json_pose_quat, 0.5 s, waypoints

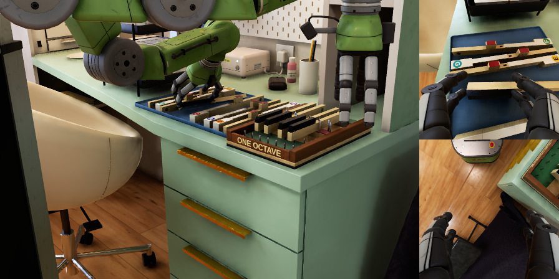R 553 94 176, 0 0 -100, 0 100 0, 126, tips 18 -74 147, 18 74 147, -18 74 147, -18 -74 147. L 165 585 49, -42 50 -76, 76 65 1, 78, tips 18 47 147, 18 -46 147, -18 -50 147, -18 50 147. Base. Camera 472 -701 407, -19 92 -35, 98 19 -3
{"right": {"position": [0.553, 0.094, 0.176], "rotation": [0.001, 0.000, -1.000, 0.001], "gripper": 0.126, "thumb": [0.018, -0.074, 0.147], "index": [0.018, 0.074, 0.147], "middle": [-0.018, 0.074, 0.147], "ring": [-0.018, -0.074, 0.147]}, "left": {"position": [0.165, 0.585, 0.049], "rotation": [0.315, -0.387, -0.853, -0.150], "gripper": 0.078, "thumb": [0.018, 0.047, 0.147], "index": [0.018, -0.046, 0.147], "middle": [-0.018, -0.050, 0.147], "ring": [-0.018, 0.050, 0.147]}, "base": [0.000, 0.000, 0.000]}

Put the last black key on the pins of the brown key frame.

{"right": {"rotation": [0.001, 0.000, -1.000, 0.000]}, "left": {"position": [0.169, 0.584, 0.051], "rotation": [0.035, -0.360, -0.932, -0.037], "index": [0.018, -0.047, 0.147], "middle": [-0.018, -0.040, 0.147], "ring": [-0.018, 0.040, 0.146]}}
